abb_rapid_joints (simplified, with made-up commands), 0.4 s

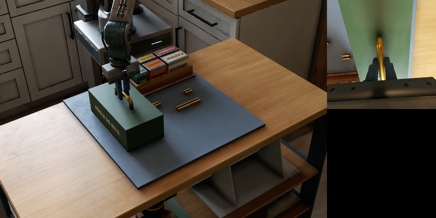R joints -2 40 -35 91 25 58 -44, 572 -210 138, -1 0 -100, 5 -100 0, 13. Torso joints 547. Base. Camera 1726 -684 1015, -70 38 -60, 49 87 -3
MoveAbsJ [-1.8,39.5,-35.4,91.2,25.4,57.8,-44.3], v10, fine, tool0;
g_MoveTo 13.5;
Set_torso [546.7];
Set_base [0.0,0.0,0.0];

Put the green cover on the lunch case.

MoveAbsJ [-3.9,32.0,-36.3,89.9,20.1,64.9,-45.4], v200, fine, tool0;
g_MoveTo 0.4;
Set_base [0.1,0.0,0.0];
